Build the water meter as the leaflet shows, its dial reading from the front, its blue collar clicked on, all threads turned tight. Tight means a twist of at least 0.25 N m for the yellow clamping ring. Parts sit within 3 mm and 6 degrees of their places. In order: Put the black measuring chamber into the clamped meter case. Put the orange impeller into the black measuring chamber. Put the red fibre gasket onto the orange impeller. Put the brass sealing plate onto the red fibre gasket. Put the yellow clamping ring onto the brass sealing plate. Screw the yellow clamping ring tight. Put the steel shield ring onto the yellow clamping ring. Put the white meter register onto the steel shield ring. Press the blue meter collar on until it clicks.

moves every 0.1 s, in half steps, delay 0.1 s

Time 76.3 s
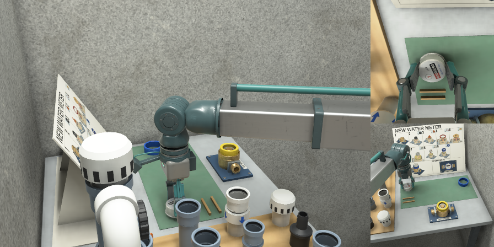C524 R491642443500600499471501596047e515584438

hold
R500480500
R500460500
R500430500
R503410503
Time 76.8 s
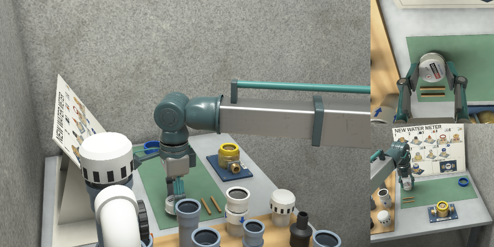C524 R491637443500600499471500596047e515580438

R514404517500496500500
R526410535500488500500
R544434564500462500500
R560458587500438500500
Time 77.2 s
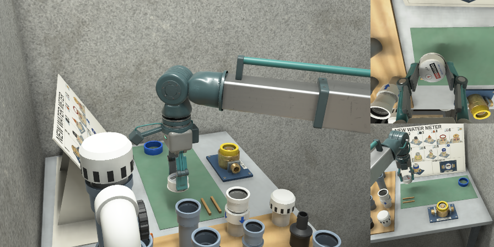C524 R494623448500600499464500593047e518568442

R573480606500422500500
R582492617500418500500
R584498620503418500500
R584500623503418500500
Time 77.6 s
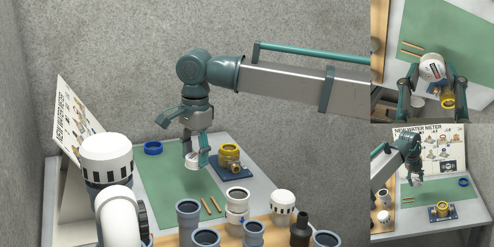C524 R504620463500600499432501573047e526565453

R584502623502418499500
R583502621500418500500
R579502614500424500500
R573502603500430500500
